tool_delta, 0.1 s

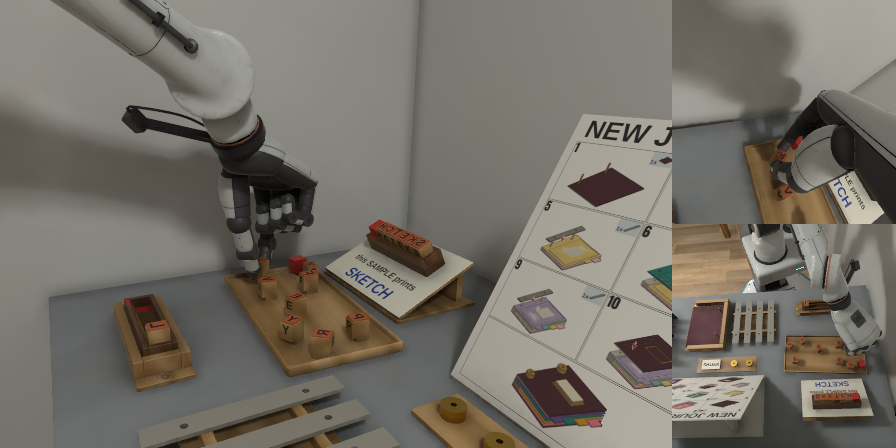R -106 249 705, 1 100 4, 32 -4 95, 4, tips 21 49 176, 22 86 177, 9 62 94, -14 58 84, -30 58 76. Base. Camera 295, 0 27 96, 100 -2 0

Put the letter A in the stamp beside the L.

R499499474500500502496t502520493i504480493m500500497r500501497l500500498 B500500500
